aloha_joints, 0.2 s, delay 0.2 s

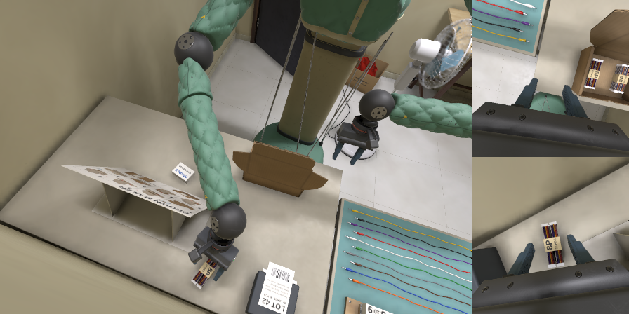R joints 63 15 -82 59 41 -62 62, 1020 -40 862, 46 -7 -88, -14 -99 0, 65. L joints 45 57 -78 135 39 -87 86, 519 207 948, 26 4 -97, 15 -99 0, 50. Torso joints 865. Base. Camera 1101 49 1641, -50 -20 -84, -45 89 5
[0.788, 0.987, -1.361, 2.358, 0.683, -1.521, 1.497, 0.46, 1.096, 0.257, -1.424, 1.027, 0.721, -1.077, 1.081, 0.59, 0.865, 0.000, 0.000, 0.000]

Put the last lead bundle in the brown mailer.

[0.788, 0.987, -1.361, 2.358, 0.683, -1.521, 1.497, 0.46, 1.085, 0.252, -1.423, 1.010, 0.714, -1.063, 1.078, 0.52, 0.865, 0.000, 0.000, 0.000]
